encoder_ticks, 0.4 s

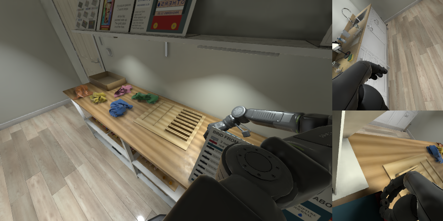R joints 82 121 -112 102 131 -51 -89, 162 -535 66, 0 0 -100, 71 70 0, 12, tips 14 34 124, 24 61 125, 6 62 125, -10 42 56, -22 42 51. L joints 97 94 -58 141 83 -105 70, 276 381 343, 0 0 -100, -87 -50 0, 96, tips 15 12 123, 21 -106 124, 4 -106 125, -13 -107 122, -28 -104 102. Torso joints 376. Base. Head -43 39. Camera 52 -60 621, 57 -53 -62, -68 -73 0
2981,3424,769,3211,3542,1464,1035,12,14,34,124,24,61,125,6,62,125,-10,42,56,-22,42,51,3152,3118,1385,3652,2995,854,2849,96,15,12,123,21,-106,124,4,-106,125,-13,-107,122,-28,-104,102,376,0,0,2048,1557,2486

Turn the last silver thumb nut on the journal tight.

2999,3382,770,3163,3544,1361,927,17,14,32,124,24,63,126,6,65,126,-10,41,57,-21,41,51,3152,3117,1385,3651,2994,854,2850,96,15,12,123,21,-106,124,4,-106,125,-13,-107,122,-28,-104,102,376,0,0,2048,1559,2486
